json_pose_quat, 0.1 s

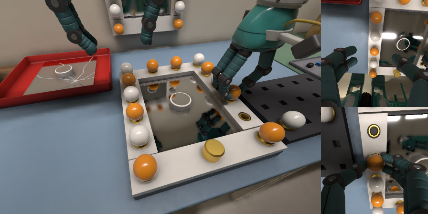R 390 -206 61, 0 2 -100, -11 99 2, 23, tips 0 -20 144, 12 20 146, -12 20 146. L 405 14 172, 0 0 -100, 12 -99 0, 64, tips 0 41 145, 12 -40 146, -12 -40 146. Base. Head -9 46. Camera 187 -13 242, 69 -11 -72, -16 -99 0
{"right": {"position": [0.390, -0.206, 0.061], "rotation": [0.001, 0.056, -0.998, -0.011], "gripper": 0.023, "thumb": [0.000, -0.020, 0.144], "index": [0.012, 0.020, 0.146], "middle": [-0.012, 0.020, 0.146]}, "left": {"position": [0.405, 0.014, 0.172], "rotation": [0.000, -0.998, -0.058, -0.002], "gripper": 0.064, "thumb": [0.000, 0.041, 0.145], "index": [0.012, -0.040, 0.146], "middle": [-0.012, -0.040, 0.146]}, "base": [0.000, 0.000, 0.000], "head": [-0.160, 0.799]}

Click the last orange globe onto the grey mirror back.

{"right": {"position": [0.390, -0.206, 0.050], "rotation": [0.001, 0.055, -0.998, -0.011], "gripper": 0.008, "thumb": [0.000, 0.008, 0.130], "index": [0.012, -0.003, 0.137], "middle": [-0.012, -0.004, 0.137]}, "left": {"position": [0.406, 0.014, 0.171], "rotation": [-0.001, -0.998, -0.058, -0.002], "index": [0.012, -0.041, 0.146], "middle": [-0.012, -0.041, 0.146]}}
